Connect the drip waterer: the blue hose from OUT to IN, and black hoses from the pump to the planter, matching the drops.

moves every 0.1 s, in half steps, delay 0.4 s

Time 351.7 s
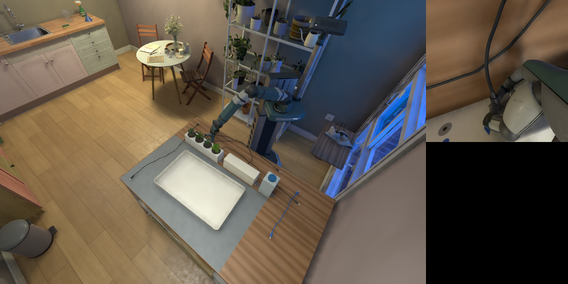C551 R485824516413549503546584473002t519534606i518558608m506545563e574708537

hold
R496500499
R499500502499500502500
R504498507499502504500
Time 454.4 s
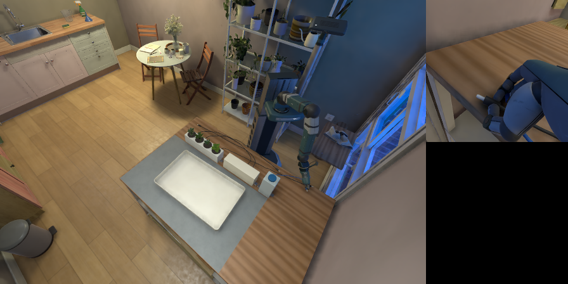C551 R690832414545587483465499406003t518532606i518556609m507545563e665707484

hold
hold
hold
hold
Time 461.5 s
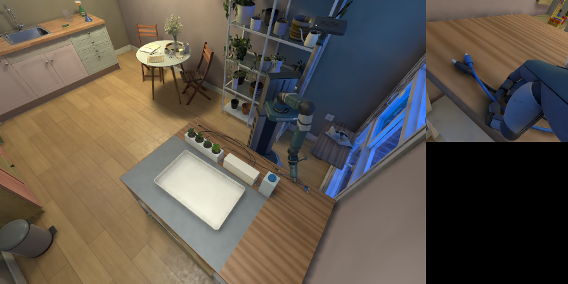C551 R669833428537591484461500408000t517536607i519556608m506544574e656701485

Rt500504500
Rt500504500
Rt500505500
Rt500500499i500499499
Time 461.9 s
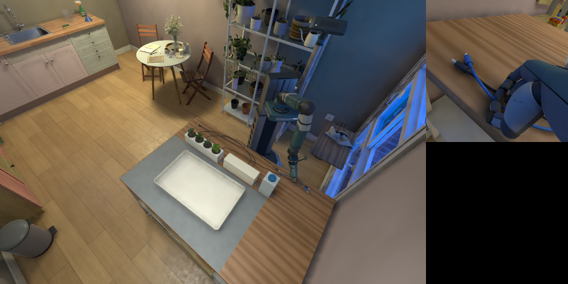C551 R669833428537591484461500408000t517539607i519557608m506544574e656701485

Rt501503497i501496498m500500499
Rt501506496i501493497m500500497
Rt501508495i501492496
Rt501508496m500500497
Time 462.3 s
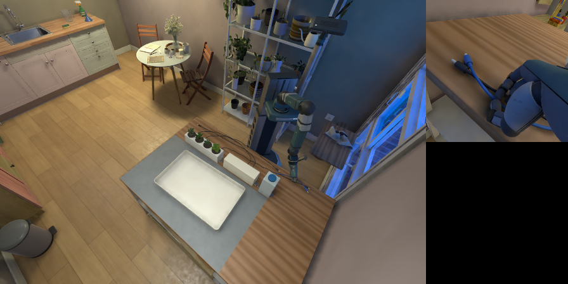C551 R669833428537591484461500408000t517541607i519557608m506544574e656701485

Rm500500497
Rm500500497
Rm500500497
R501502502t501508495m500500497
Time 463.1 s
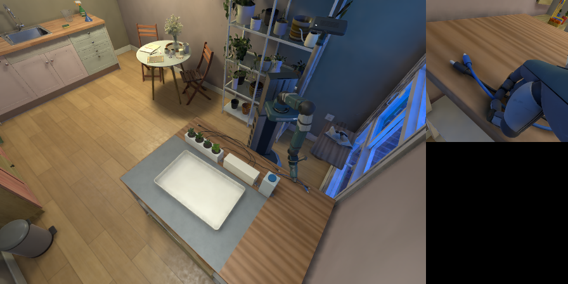C551 R669833428537591484461500408000t517541606i519556607m506544568e656701485

R498476499513526479500t501504498i501496499m500501498
R498478499513528479500
R497478497511528480500m500501500
R494478495511528480500
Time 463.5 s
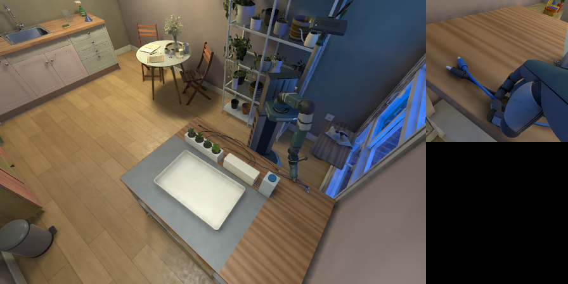C551 R669831428543589484452507413000t517541606i519556607m506544564e655700486

R493478492511528480500
R490480488509528481500i500496498
R488482483507530481500
R485484479505530482500
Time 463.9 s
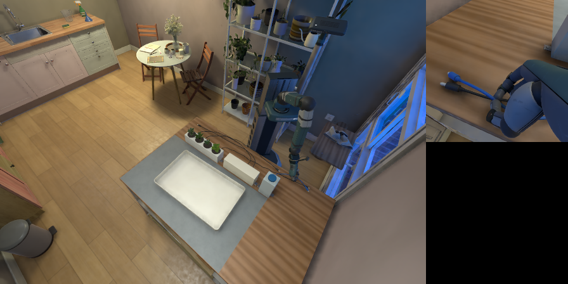C551 R668826427553583481438523425000t518540607i519556608m506545563e655695489

R483486478505530482500
R482486476505530482500
R484484475503532482500
R484484475503532482500
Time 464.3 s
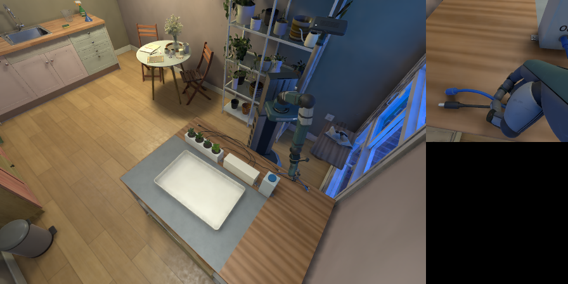C551 R667822424559576474427537442000t517540607i519556608m506545563e654692491

R484486475505532482500
R484490474505532482500
R481496470506530484500t501505497
R479502466506530484500t501506496i501495497
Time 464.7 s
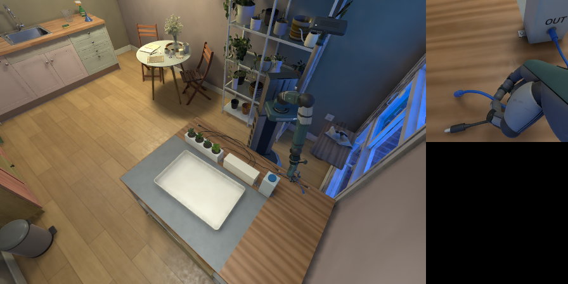C551 R664819418562569462422549461000t517540607i519556608m506545563e652691491

R479506466506532484500t501505497i501496498
R479506466506532484500t501506496i501495497
R479506465506532484500t501507496i501494497m500500499
R479508465506532484500t501506497i501495498
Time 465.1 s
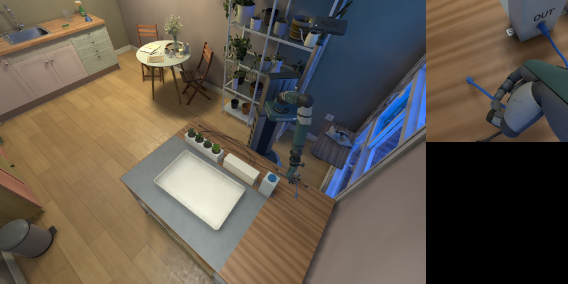C551 R660817412560563450422560481000t517541607i519556608m506545563e651692491

R481508464506530486500t501507496i501494497
R482510468511528488500t501506497i501495498
R484514475518522490500t501504497i501496498
R489520484524516495500m500500501
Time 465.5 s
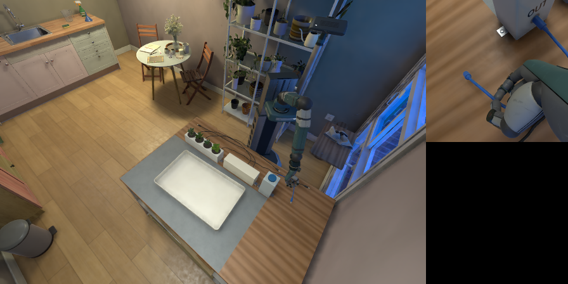C551 R656818404554558439428570502000t517541607i519556608m506545563e650696488

R493524490528510496500
R496524493531508499500
R496520495527504498500
R497514497519502501500
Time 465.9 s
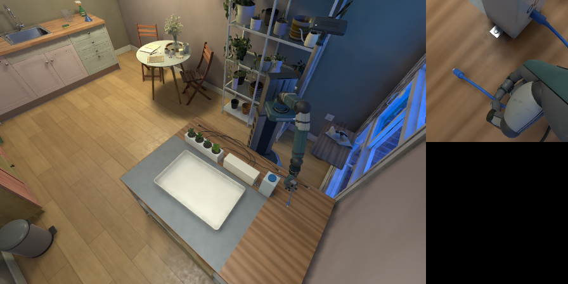C551 R652821398547560436437574523000t518540607i519556608m506545562e649701485

R498508499510502499500
hold
hold
hold
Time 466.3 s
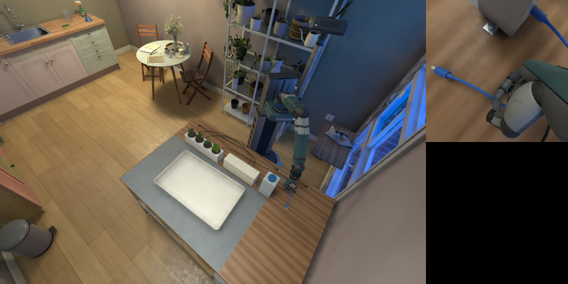C551 R651826396546571447439569540000t518540607i519556608m506545563e648709482

R499496502494504500500
R497492503485508498500
R495488506476512497500
R493486504472516496500
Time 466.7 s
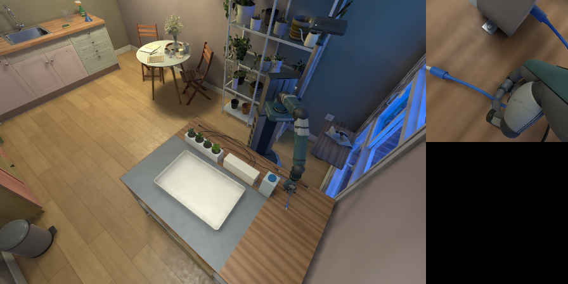C551 R651827396545573448440568543000t518540607i519556608m506545563e648711481

R493486504469518495500
R493488504469516495500
R493488504475514495500
R495494504486512494500
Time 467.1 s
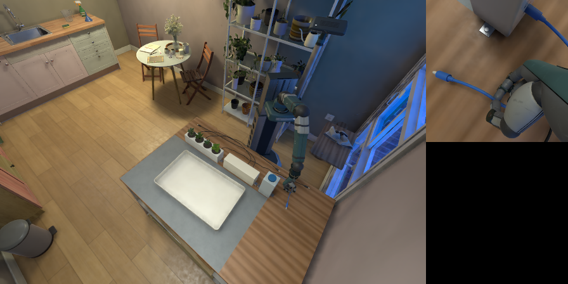C551 R650825397542565437443573537000t518540607i519556608m506545563e648707482

R496502501503508497500
R498510501520504498500
R499512498531502499500
R501514496535500500500
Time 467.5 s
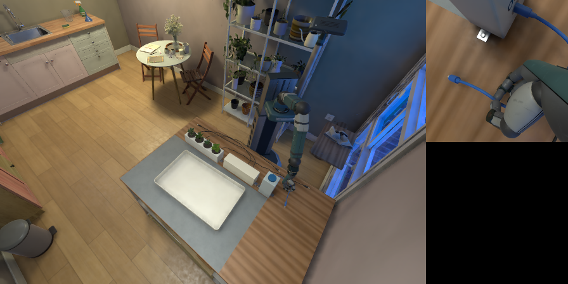C551 R649821397536549421450582528000t518540607i519556608m506545563e648702485

R509514489534494500500
R520512482532490501500
R523510480525488501500
R522508483519488501500
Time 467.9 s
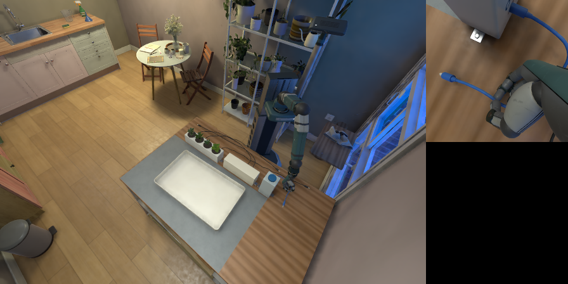C551 R648824397535560428453577542000t518540607i519556608m506545563e648704484

R512504490511492501500
R503500497
hold
hold
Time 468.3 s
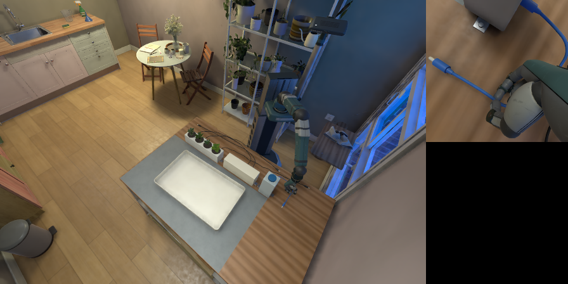C551 R652827394539574445449567554000t518540607i519556608m506545563e649713480

hold
hold
Rt500500499i499501499m500499503
Rt499491500i498508500m500498507
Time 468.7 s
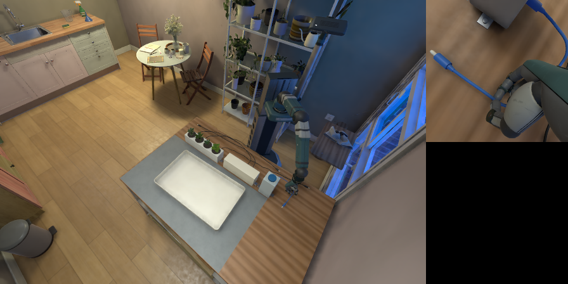C551 R653827394540576449447565555000t518540607i519556608m506545563e650717479

Rt499486501i498513500m500500507
Rt500487499i499513500m500498505
Rt500491500i499507500m500499504
Rm500500504
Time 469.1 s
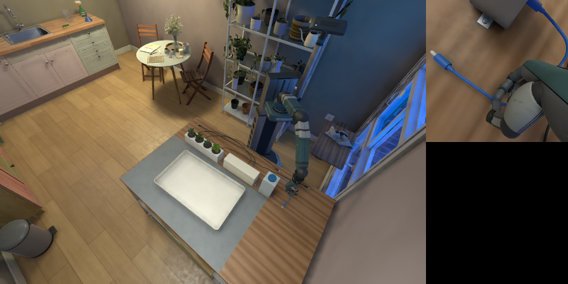C551 R653827394540576448447565555000t517539606i519557608m506545565e650717479

hold
hold
hold
R500498500
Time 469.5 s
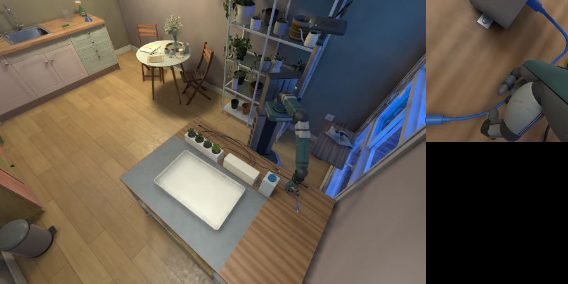C551 R653827394540576448447565555015t517526606i517570608m506543572e650717479

R495496504
R490494509
R490492509500502500500
R492486509
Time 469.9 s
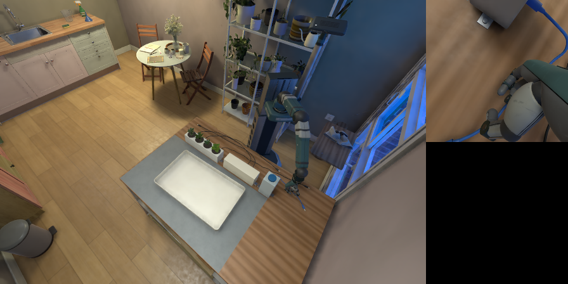C551 R653827394540576448447565555017t517525606i517570608m506544574e650717479

R498474513
R503464518500498500500
R510462520496490501500
R516468520494482502500
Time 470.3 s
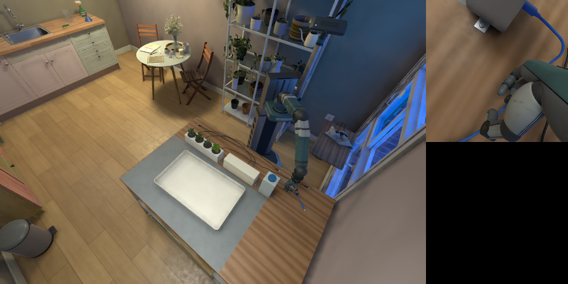C551 R652826395539576448448565555017t517525606i517570608m506544574e649715480

R518478518490474503500
R518488518487468504500
R518494518485466505500
R520494517485466507500
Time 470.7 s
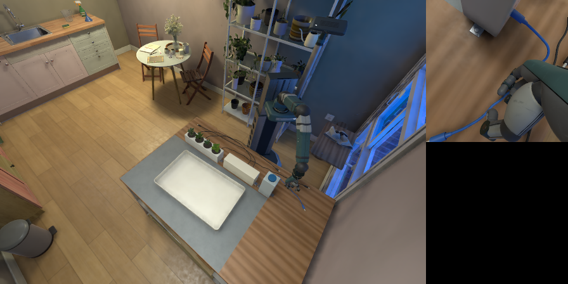C551 R653819399542575448445566551017t517525606i517570608m506544574e649707483

R520494517483466507500
R518498518483466507500
R518498518484466509500
R520500517484466511500
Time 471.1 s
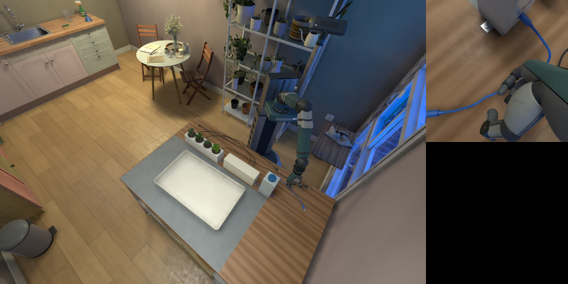C551 R657816403551571452433568530017t517525606i517570608m506544574e650700486

R520500517484466511500
R520500517484466511500
R519500515484468511500
R520500517485468513500
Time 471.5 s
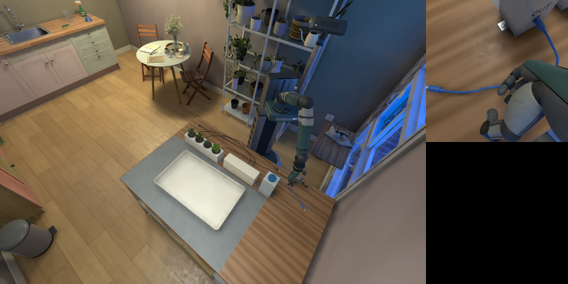C551 R661815406558569457425566504017t517525606i517570608m506544574e651695489

R520500517485468513500
R520500517483468513500
R520500517484468515500
R521502515484468515500
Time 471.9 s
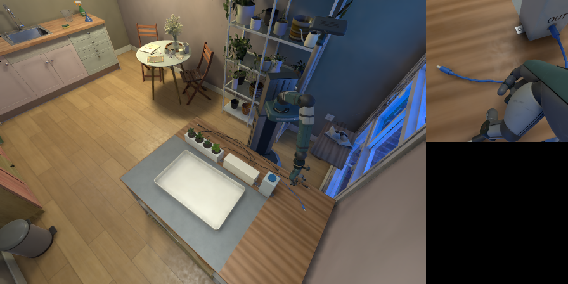C551 R666815410562570464422558477017t517525606i517570608m506544574e653692491

R519508513484470515500
R517514514482470516500
R516516512482470518500
R516518512482472518500
